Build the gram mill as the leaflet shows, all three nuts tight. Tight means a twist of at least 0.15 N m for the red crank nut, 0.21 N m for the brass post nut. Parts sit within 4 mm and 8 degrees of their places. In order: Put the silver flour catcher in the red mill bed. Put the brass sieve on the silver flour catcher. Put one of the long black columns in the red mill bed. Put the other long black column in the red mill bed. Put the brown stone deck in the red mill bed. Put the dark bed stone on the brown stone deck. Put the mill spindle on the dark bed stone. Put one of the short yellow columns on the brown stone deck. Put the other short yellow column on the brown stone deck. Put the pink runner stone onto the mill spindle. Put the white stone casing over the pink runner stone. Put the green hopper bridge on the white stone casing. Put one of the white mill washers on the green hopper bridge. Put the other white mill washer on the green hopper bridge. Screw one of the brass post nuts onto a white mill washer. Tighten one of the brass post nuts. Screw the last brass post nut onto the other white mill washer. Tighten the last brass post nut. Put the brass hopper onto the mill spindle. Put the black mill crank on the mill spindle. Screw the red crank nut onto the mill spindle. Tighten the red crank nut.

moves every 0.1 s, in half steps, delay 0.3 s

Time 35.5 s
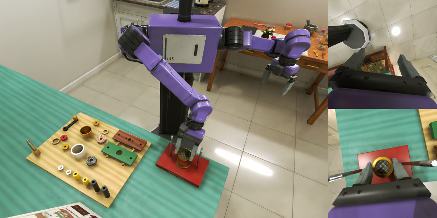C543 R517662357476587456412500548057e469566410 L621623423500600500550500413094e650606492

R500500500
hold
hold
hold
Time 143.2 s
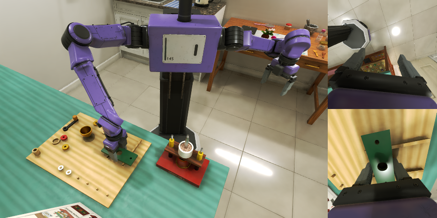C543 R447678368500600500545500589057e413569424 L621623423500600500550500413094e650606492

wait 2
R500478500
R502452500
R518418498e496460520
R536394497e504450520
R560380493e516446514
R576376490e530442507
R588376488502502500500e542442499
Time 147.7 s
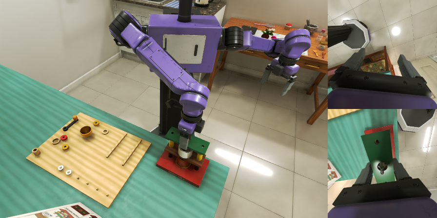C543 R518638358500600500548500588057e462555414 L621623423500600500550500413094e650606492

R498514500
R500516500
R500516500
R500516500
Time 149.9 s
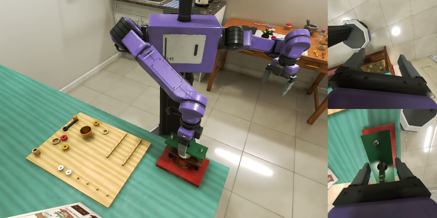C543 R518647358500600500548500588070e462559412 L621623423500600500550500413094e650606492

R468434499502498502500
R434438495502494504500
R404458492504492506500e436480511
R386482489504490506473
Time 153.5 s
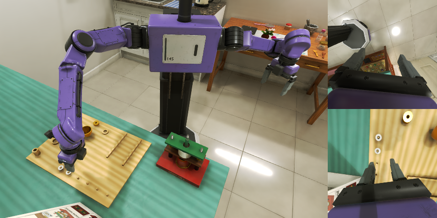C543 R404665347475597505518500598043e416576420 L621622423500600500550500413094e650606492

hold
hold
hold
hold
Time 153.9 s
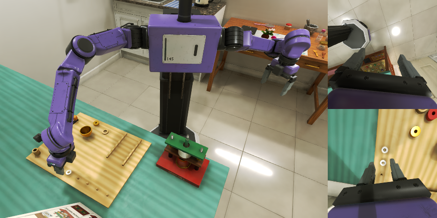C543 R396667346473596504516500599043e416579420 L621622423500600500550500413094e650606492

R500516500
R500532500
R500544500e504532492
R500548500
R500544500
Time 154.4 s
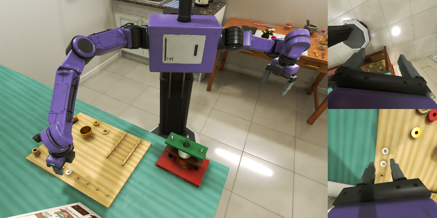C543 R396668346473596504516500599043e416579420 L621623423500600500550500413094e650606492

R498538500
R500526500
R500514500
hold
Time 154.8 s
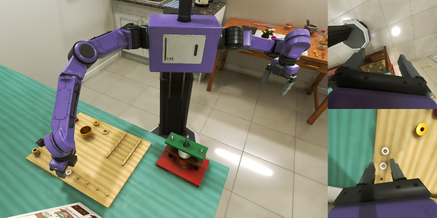C543 R396675346473596504516500599043e416584419 L621623423500600500550500413094e650606492

hold
hold
R500500500500500500460
R500500500500500500460
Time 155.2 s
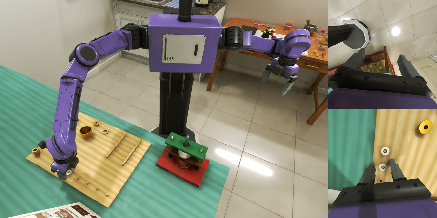C543 R396678346473596504516500599043e417586418 L621623423500600500550500413094e650606492

R500500500500500500468
hold
hold
hold
R500474500
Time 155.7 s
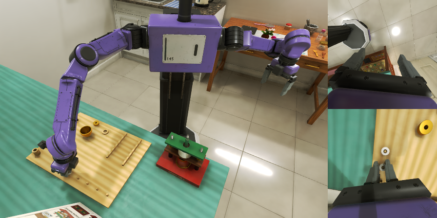C543 R396678346473596504516500599020e417586418 L621623423500600500550500413094e650606492

R504446500500498500500
R532416493500492500500
R564402489500484500500
R600400480500474500500
R623406475502468500500e524440497
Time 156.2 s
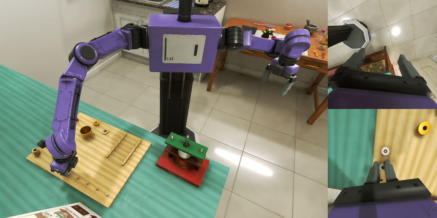C543 R396674346473596504515500599020e416582419 L621623423500600500550500413094e650606492

R637416473502464500500e534448491
R643422473502464500500e540458487
R647428471500462500500
R649430473500462500500
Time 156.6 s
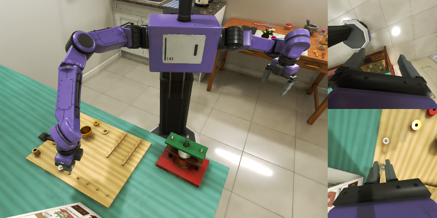C543 R410659343473596500503501600020e418572419 L621623423500600500550500413094e650606492

R651434475500460500500
R654436479500460500500
R656442485500460500500e562474483
R658446488500458500500e564478483
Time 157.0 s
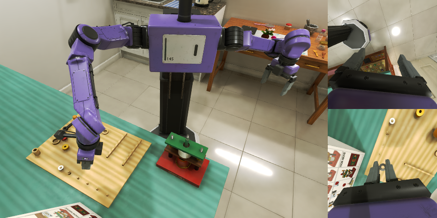C543 R431649339473596495484500599020e426566417 L621622423500600500550500413094e650606492

R658450494500458500500e564482485
R660454500500458500500e568484486
R662460508500458500500e570484488
R662464514500458500500e572486490
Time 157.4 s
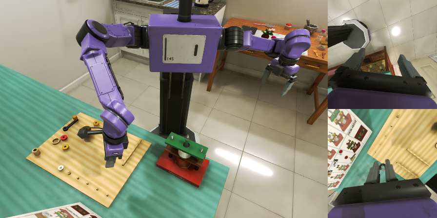C543 R451641337474596491466500594020e433563415 L621623423500600500550500413094e650606492

R662470520500458498500e572488490
R663476526500458498500e574492492
R661480532500458498500e574496492
R661486536500458500500
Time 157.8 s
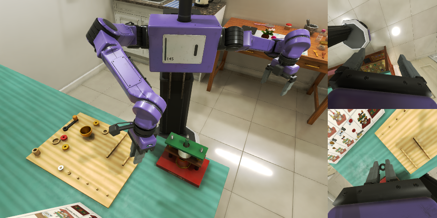C543 R478634337476596485445500583020e446560413 L621623423500600500550500413094e650606492

R655490539500458500500
R651498537500460500500
R643506535500462498500
R633516533500466498500e574526498
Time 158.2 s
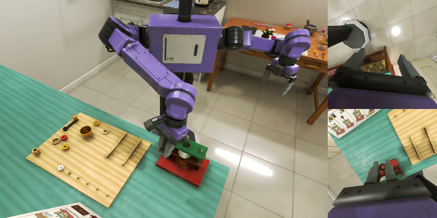C543 R502631342480596480428500570020e457560412 L621623423500600500550500413094e650606492

R607530528500472498500
R578542520500480500500
R546538513500486500500
R524524505
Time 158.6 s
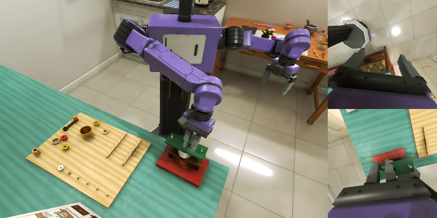C543 R523632347485596477416500554020e469562412 L621623423500600500550500413094e650606492

hold
hold
hold
hold
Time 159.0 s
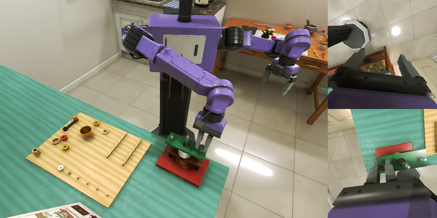C543 R531637349486596476412500548020e473565412 L621623423500600500550500413094e650606492

hold
R498504502
R498506502
R498510502
R498512500
R498514500
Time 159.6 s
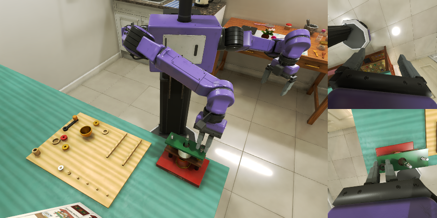C543 R531637349487596476412500548020e473565412 L621623423500600500550500413094e650606492

R500514500
R500514500
R500514500
R500514502
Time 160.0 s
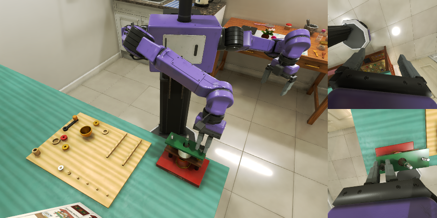C543 R531638349487596476412500548020e473566411 L621623423500600500550500413094e650606492

R500514502
R500514502
R500512500
hold
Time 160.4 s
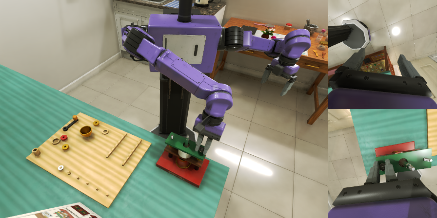C543 R531641349487596476412500548020e473567411 L621623423500600500550500413094e650606492

R500504500500500500514
hold
hold
hold
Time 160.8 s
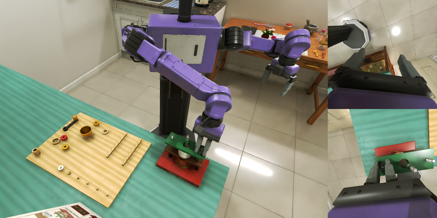C543 R531643349486596476412500548020e473568411 L621623423500600500550500413094e650606492

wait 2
R500488500
R500474500
R500454500
R494440500500502500500
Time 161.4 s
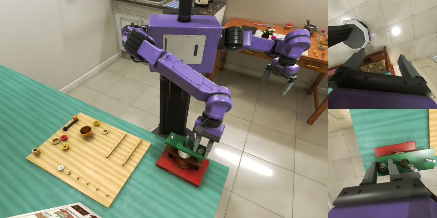C543 R531643349486596476412500548034e473568411 L621623423500600500550500413094e650606492

R462432495500508500500
R424432486500514500500e442460505
R383454477500522500500e416466502
R357480471500526500510e402478500
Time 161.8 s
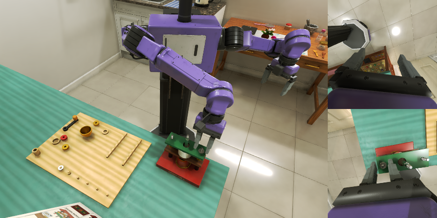C543 R530635349486596476413500548034e472564412 L621623423500600500550500413094e650606492

R345508469502530500500
R341526470502530500500
R341536472502530500500
R339540474500530500500e410506506
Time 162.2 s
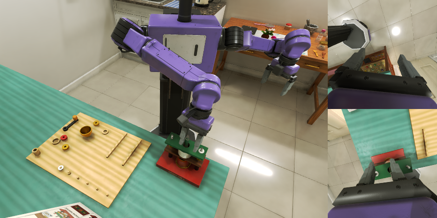C543 R512630345484596477419500558044e459559412 L621623423500600500550500413094e650606492

R338542480500532500500e410512508
R336544484500532500500e412514512
R338544492500532500500e414514516
R338544496500530500500e416514520
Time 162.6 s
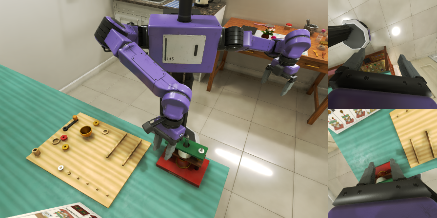C543 R491635341481596480427500569044e449559413 L621623423500600500550500413094e650606492

R338544504500530502500e417516524
R338544510500530500500
R338544518500530500500
R338544524500530500500
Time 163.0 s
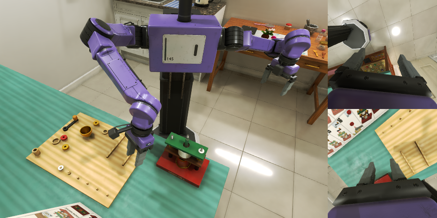C543 R464642340478596483441501581044e433562415 L621623423500600500550500413094e650606492

R341542530500530500500e425516538
R343542534500530502500e427522540
R343542536500530502500e429526542
R343544536500530502500e435530539
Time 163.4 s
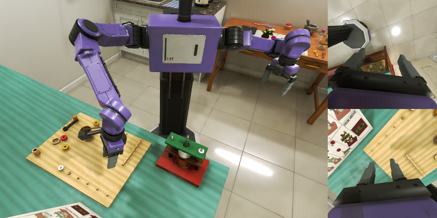C543 R440649342476596487454501589044e421564420 L621623423500600500550500413094e650606492

R343548534502528500500
R343550532500526500500
R345556525500524500500
R348558519500520500500
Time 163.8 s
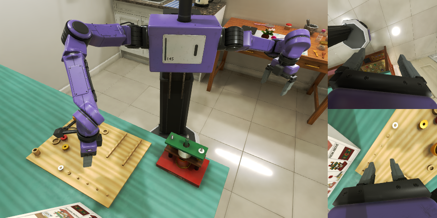C543 R417655347474596491468500595044e411568426 L621622423500600500550500413094e650606492

R366556511500514502500
R392548504500510502500
R428532500
hold
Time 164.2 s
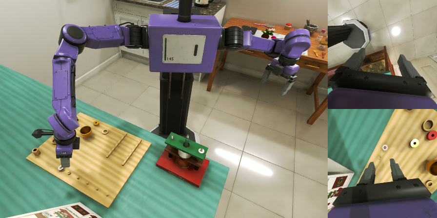C543 R395663350474596494479500598044e406574429 L621622423500600500550500413094e650606492

hold
hold
hold
hold
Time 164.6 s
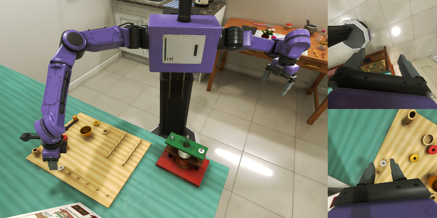C543 R386667351473596495481500598044e406578429 L621622423500600500550500413094e650606492

R500516500e498514498
R502532500
R500546500
R500550500
R500544498
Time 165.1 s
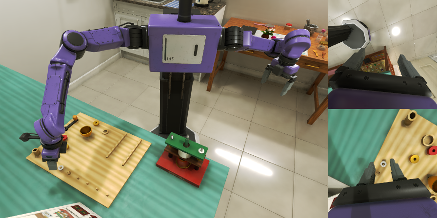C543 R386668350472596495481500598044e405579428 L621622423500600500550500413094e650606492

R500538500
R500526500
hold
hold
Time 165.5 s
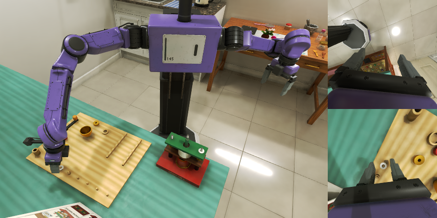C543 R386675350473596495481500598044e407583427 L621623423500600500550500413094e650606492

hold
hold
R500500500500500500460
R500498500500500498460
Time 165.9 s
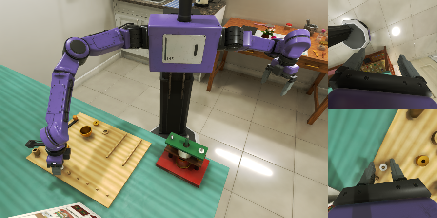C543 R386678350473596495481500598044e407584426 L621623423500600500550500413094e650606492

R500498500500500498468
hold
R500500502500500500500
hold
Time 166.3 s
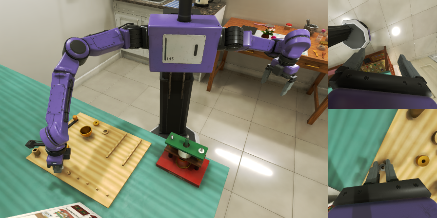C543 R386678350473596495481500598021e407584426 L621623423500600500550500413094e650606492

hold
R500500500
hold
hold
R500474500
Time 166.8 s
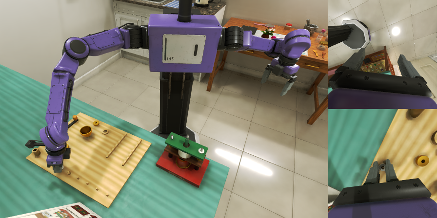C543 R386678350473596495481500598021e407584426 L621623423500600500550500413094e650606492

R506448500500498500500
R532422503500492500500
R566410509500486500500
R600414514500478500500e485440530
R622424515500474500500e493444524
R636434517502472500500e500450518
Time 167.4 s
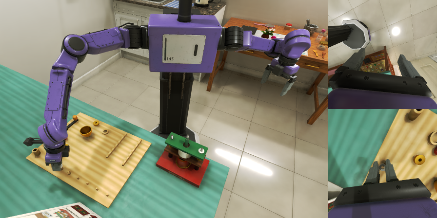C543 R388671350473596494479500598021e405578429 L621623423500600500550500413094e650606492

R642442517502470500500e510454508
R646448517502468500500e516456502
R650450517502468500500e524458493
R650452519502468500500e528460489
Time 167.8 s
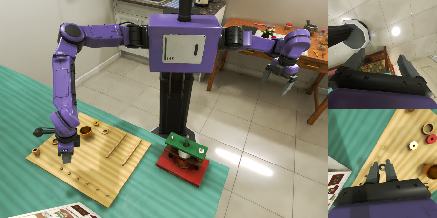C543 R405659352474596490467501594021e405570432 L621623423500600500550500413094e650606492

R650452519500468500500
R650454519500468500500
R650454519500468498500
R650454519502468498500e551464477
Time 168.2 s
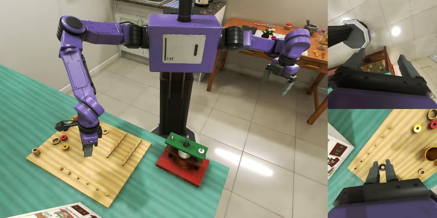C543 R427652355475596487452500588021e408563431 L621623423500600500550500413094e650606492

R650454519502468498500e553468475
R648456519502468500500e559470473
R648454519500468500500e563470473
R646456519500468500500e569472472
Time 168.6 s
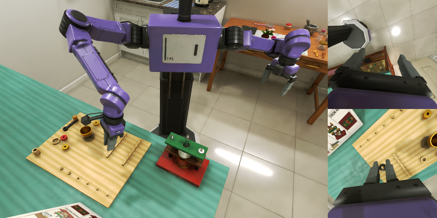C543 R449645357478596483439500579021e416558428 L621623423500600500550500413094e650606492

R646458519500468498500e571474474
R642462517500468498500e573480474
R638468517500470498500e575484474
R632478517500472500500e575490474
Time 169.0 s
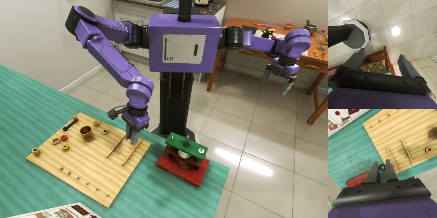C543 R468639360480596480428500569021e423554425 L621623423500600500550500413094e650606492

R624490515500474500500e573498474
R602508514500478500500
R578524510500482498500
R548526507
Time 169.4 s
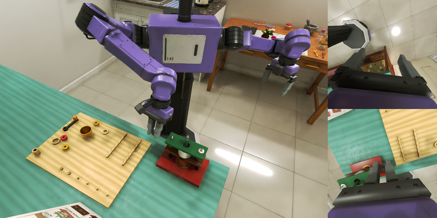C543 R491633363484596477417500556021e437551420 L621622423500600500550500413094e650606492

hold
hold
hold
R500500500
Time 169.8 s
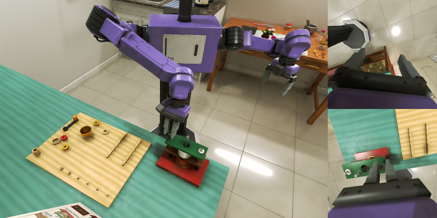C543 R503636364486596476413500549021e443553417 L621623423500600500550500413094e650606492

hold
hold
R498502498
R498504498
R498508500
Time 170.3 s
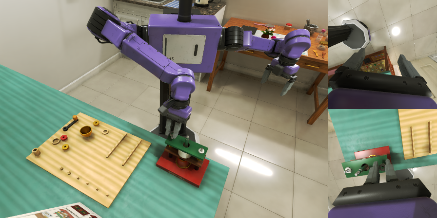C543 R504637364487596476412500548021e443553417 L621623423500600500550500413094e650606492

R500510500
R500514500
R500514500
R500514500
R500514500
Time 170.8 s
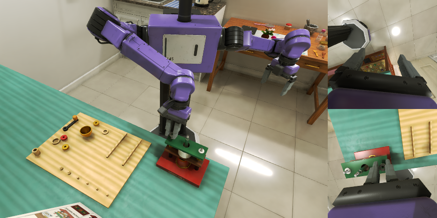C543 R503638364487596476412500548021e443553417 L621623423500600500550500413094e650606492

R500514500
R500516500
R500514500
R500514500
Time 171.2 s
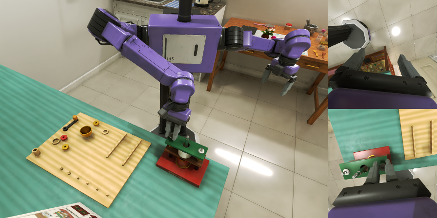C543 R503640364487596476412500548021e444554416 L621623423500600500550500413094e650606492

hold
R500506500500500500513
hold
hold
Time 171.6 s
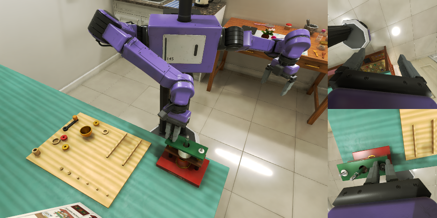C543 R503642364487596476412500548021e444555416 L621623423500600500550500413094e650606492

hold
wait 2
R488474502500502500500
R474452505502506500500
R444444507502516498500e453474527
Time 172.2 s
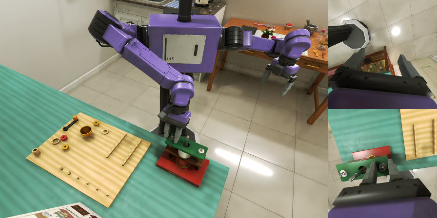C543 R504643364487596476412500548034e444555415 L621623423500600500550500413094e650606492

R414454512504526498500e433478534
R392476512506532496500
R384496515508534496518
R384512513508532496500
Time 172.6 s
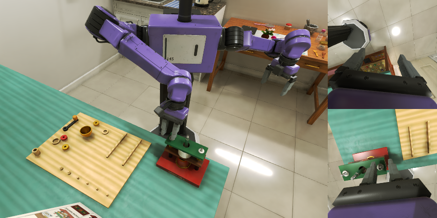C543 R499637364487596477414500551034e442553418 L621623423500600500550500413094e650606492

R390520512506532496500
R396526514506530496500e433514530
R400530512506530496500e435518529
R402532512506528496500e439522527
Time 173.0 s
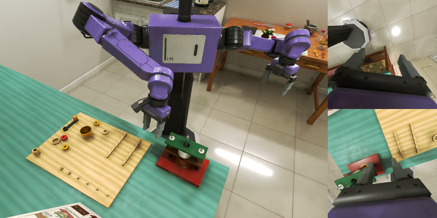C543 R481636366485597483425500566052e427551424 L621623423500600500550500413094e650606492

R404532512504528496500e443522529
R408532512504526496500
R408532512504528496500
R410532512504526496500
